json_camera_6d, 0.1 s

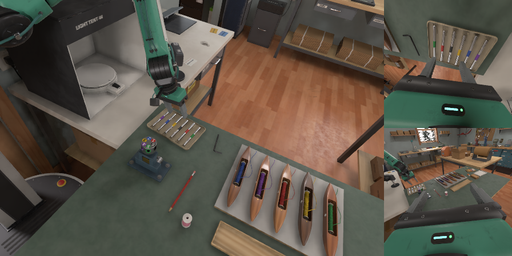R -305 163 246, 86 -13 50, 47 60 -65, 110. L -56 -60 859, 20 63 76, -82 -32 47, 60. Camera 697, 12 -67 -73
{"right": {"position": [-0.305, 0.163, 0.246], "rotation": [0.212, -0.788, -0.579, 0.467, 0.602, -0.648], "gripper": 0.110}, "left": {"position": [-0.056, -0.060, 0.859], "rotation": [-0.535, 0.714, -0.452, -0.822, -0.316, 0.474], "gripper": 0.060}}

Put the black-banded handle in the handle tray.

{"right": {"position": [-0.303, 0.165, 0.245], "rotation": [0.213, -0.787, -0.579, 0.467, 0.603, -0.647], "gripper": 0.110}, "left": {"position": [-0.057, -0.066, 0.852], "rotation": [-0.531, 0.713, -0.457, -0.822, -0.303, 0.482], "gripper": 0.060}}
